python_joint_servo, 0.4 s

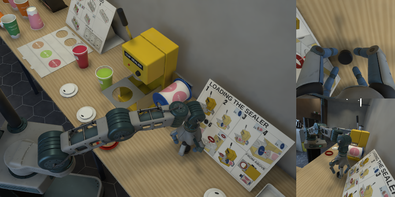R joints 4 -25 64 37 -1 79 -139, 725 192 48, 0 0 -100, -95 32 0, 69, tips 0 -44 157, 45 0 158, 0 44 158, -45 0 158. Torso joints 587. Base. Camera 624 -417 1150, -8 61 -79, 99 14 1
arm.servo_j([0.062, -0.445, 1.118, 0.653, -0.012, 1.372, -2.419])
arm.gripper.move(0.069)
arm.move_thumb(0.000, -0.044, 0.157)
arm.move_index(0.045, 0.000, 0.158)
arm.move_middle(0.000, 0.044, 0.158)
arm.move_ring(-0.045, 0.000, 0.158)
torso.move(0.587)
base.move(0.000, 0.000, 0.000)

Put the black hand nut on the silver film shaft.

arm.servo_j([0.069, -0.456, 1.154, 0.673, -0.008, 1.317, -2.420])
arm.gripper.move(0.044)
arm.move_thumb(0.000, -0.034, 0.157)
arm.move_index(0.033, 0.000, 0.157)
arm.move_middle(0.000, 0.033, 0.157)
arm.move_ring(-0.033, 0.000, 0.157)
